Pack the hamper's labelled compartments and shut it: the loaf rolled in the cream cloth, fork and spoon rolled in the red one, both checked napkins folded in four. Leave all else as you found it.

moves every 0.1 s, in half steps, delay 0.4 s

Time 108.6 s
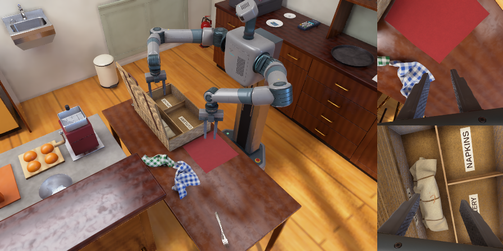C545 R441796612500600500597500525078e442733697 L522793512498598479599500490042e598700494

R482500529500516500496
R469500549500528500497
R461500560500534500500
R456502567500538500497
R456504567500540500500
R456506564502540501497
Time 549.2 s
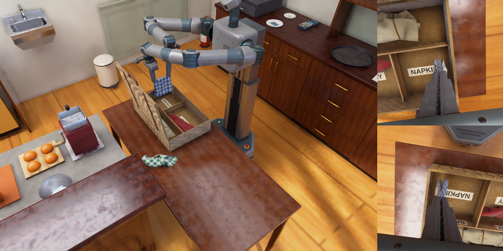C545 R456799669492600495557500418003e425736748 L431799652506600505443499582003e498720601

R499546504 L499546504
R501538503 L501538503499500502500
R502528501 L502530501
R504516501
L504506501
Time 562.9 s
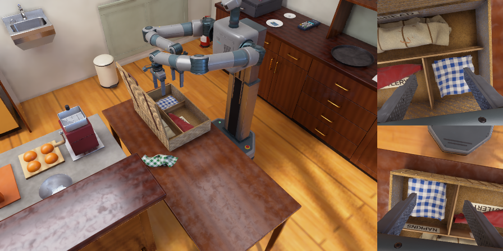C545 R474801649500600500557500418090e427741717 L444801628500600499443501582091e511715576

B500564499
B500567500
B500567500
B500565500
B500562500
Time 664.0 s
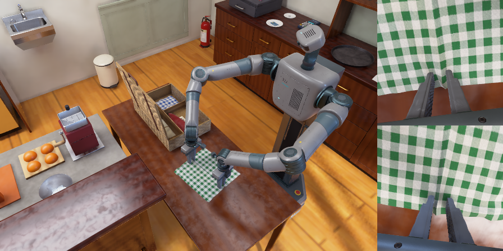C545 R495851514500600500428500430024e510741587 L538851469500600500572500570023e608747436

hold
hold
R502502501500500500494 L503506499500500500494
hold
R502504501 L504504501
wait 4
L503506499
hold
hold
L503504499
hold
hold
hold
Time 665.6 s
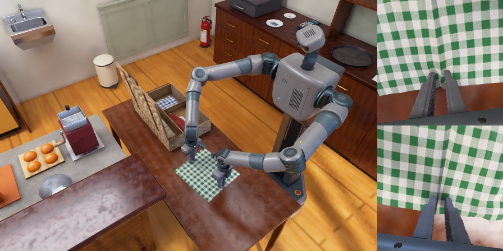C545 R495851514499600500428499430018e510741587 L538851469500600500572500570018e608747436

hold
L503506499
R502502501
hold
R502504501 L503504499
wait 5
L503506499
hold
hold
L503504499
hold
hold
hold
hold
L503506499
hold
L503504499
hold
hold
hold
L503506499
R502502501
L503504499
R502504501
hold
hold
hold
L503506499
hold
hold
L503504499
hold
R502504501500500500494 L503504499500500500494
hold
L503506499
hold
R502504501500500500497 L504504501500500500497
R502504501500500500504 L504504501500500500497
L503504499500500500497
R502504501500500500490 L503506499
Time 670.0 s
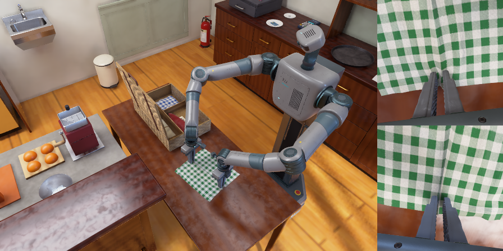C545 R495851514499600500428499430012e510741587 L538851469500600500572500570012e608747436

L502506501500500500506
R502502501500500500506
L504504501500500500495
R502504501500500500495
hold
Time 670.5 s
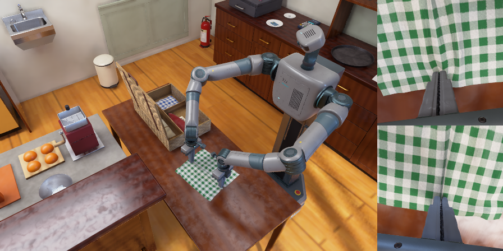C545 R495851514500600500428499430002e510741587 L538851469500600500572500570002e608747436

L503506499
hold
L503504499
hold
hold
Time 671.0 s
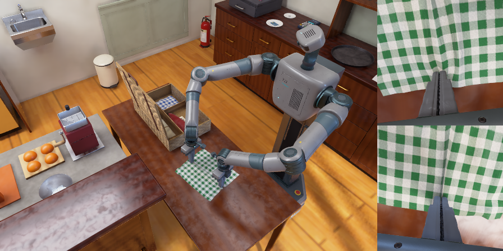C545 R495851514499600500428499430002e510741587 L538851469500600500572500570002e608747436

R503498502 L503498499
R503490502 L504490501
R502478501 L503478499
R502466501 L502466501
R504460501498502499500 L502458501502502501500
R506460502 L503458502503502502500
R504460501498504496500 L503460499505502503500
R504460501498502496500 L501460498505502503500
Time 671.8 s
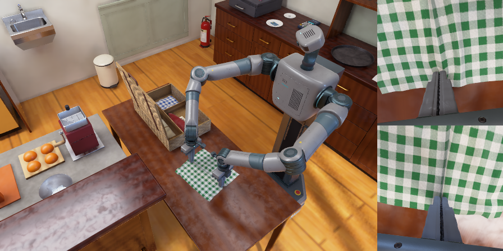C545 R495849514500600500428499430002e510740588 L538849469500600500572500570002e608746435

R504460501496502495500 L501460496504502505500
R506462502496502495500 L501462496502502504500
R506466502 L502468497503502502500
R506474502498502499500 L502474497502502501500
R504484501e501492498 L502484497502502501500
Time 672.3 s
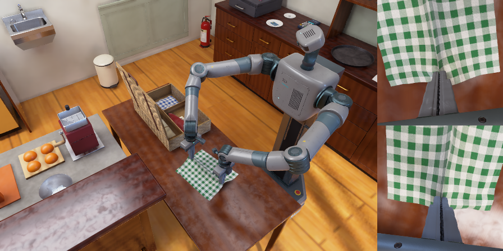C545 R496841514501600498427500431002e509736590 L538841469498600502573500569002e610742433

Re502494494
hold
R502498501
hold
hold
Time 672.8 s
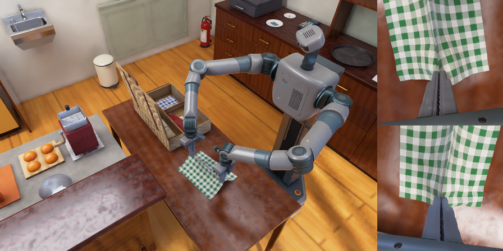C545 R496835514503600496426500432002e509733593 L538835468497600504574500568002e612738430

R504488501498502499500 L503488499502502501500
R506478502497504498500 L502476497502502504500
R509464501493506495500 L503460495504504505500
R512454504492506494500 L503450495505506506500
R517448504493506493500 L503444492507508507500e521476483
R518448503493508493500 L504442491510508507500
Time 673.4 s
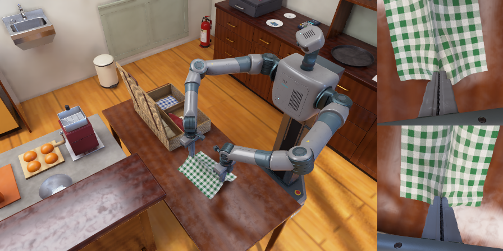C545 R497834514504600496426500433002e509732593 L538834468496600505574500567002e613738430

R520446502493508493500 L504442491510508507500
R522448503493510493500 L506442492508510506500
R524446504490510493500 L507442490508510506500
R527448504492512494500 L507444490508512506500
R524454504493510495500 L507452493507510505500
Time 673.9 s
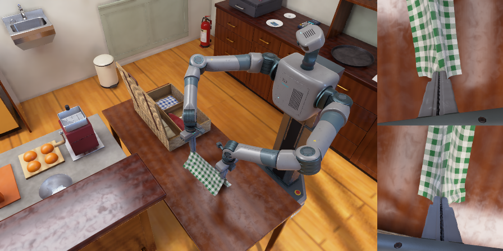C545 R499825514508599490423500437002e508728599 L538824467492599510577500563002e618733426

R519466504496508495500 L506464495505508503500
R513480502 L505478496
hold
hold
hold
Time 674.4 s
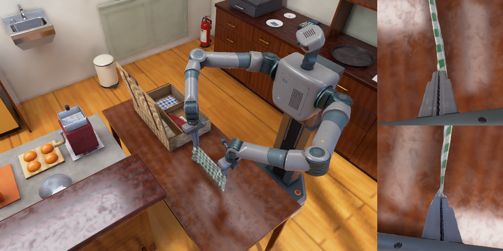C545 R504814515511598484418499442002e508724606 L539813465489598516582500557002e624730422

hold
hold
R502498501
hold
hold
